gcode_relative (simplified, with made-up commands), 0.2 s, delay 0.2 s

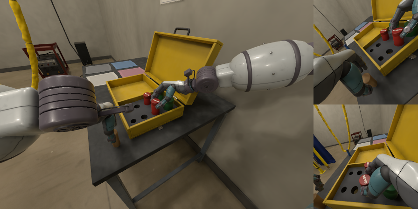R 668 -194 111, -1 71 -71, 100 1 -1, 36, tips 21 28 153, 30 85 155, 6 86 155. L 575 30 98, 1 0 -100, -100 3 -1, 58, tips 21 -18 153, 30 -97 155, 6 -97 154. Base. Head -22 38. Camera 259 -32 439, 73 -29 -62, -37 -93 0

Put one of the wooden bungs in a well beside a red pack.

T1 G91 G1 X0.0 Y0.0 Z-4.6 A0.0 B0.0 C0.0 S21.4
T2 G91 G1 X0.0 Y0.0 Z-5.1 A0.0 B0.0 C0.0 S59.0
